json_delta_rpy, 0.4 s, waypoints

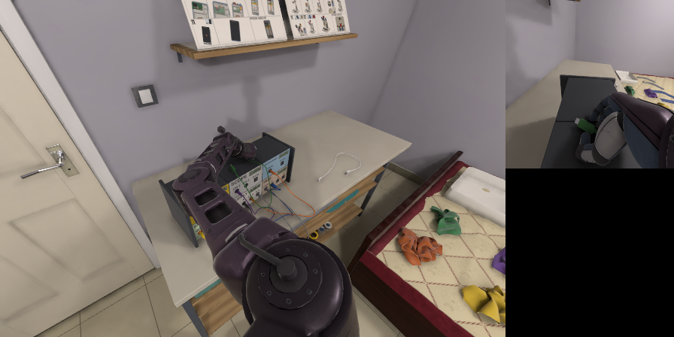R 399 -715 1002, 37 -41 -83, -74 -67 1, 13, tips 15 22 90, 14 57 92, 5 37 63, -9 34 55, -18 33 50. Base. Head -66 39. Camera 85 -82 1501, 31 -71 -63, -92 -40 0

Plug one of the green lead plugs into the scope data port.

{"arm": {"position": {"x": 0.0, "y": 0.0, "z": -0.1}, "grip": 0.05, "thumb": {"thumb_x": 0.0, "thumb_y": 4.9, "thumb_z": 0.0}, "index": {"index_x": 0.8, "index_y": -8.7, "index_z": 0.1}, "middle": {"middle_x": -0.1, "middle_y": 0.1, "middle_z": 0.2}, "ring": {"ring_x": -0.1, "ring_y": 0.0, "ring_z": -0.7}, "little": {"little_x": 0.3, "little_y": -0.1, "little_z": 0.1}}, "base": {"forward": 0.0, "left": -0.2, "turn_left": 0.0}}
